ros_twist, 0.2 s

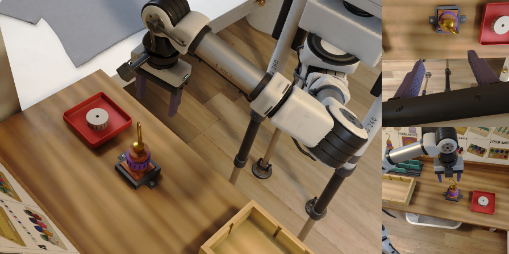R 621 -205 1075, 1 0 -100, 10 -100 1, 70. Base. Camera 1128 185 1784, -55 -32 -77, -62 78 12

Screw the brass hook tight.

twist: {linear: {x: -0.099, y: 0.033, z: 0.025}, angular: {x: 0.05, y: -0.01, z: 0.00}}
gripper: {position: 0.070}
cmd_vel: {linear: {x: 0.000, y: 0.000}, angular: {z: 0.00}}
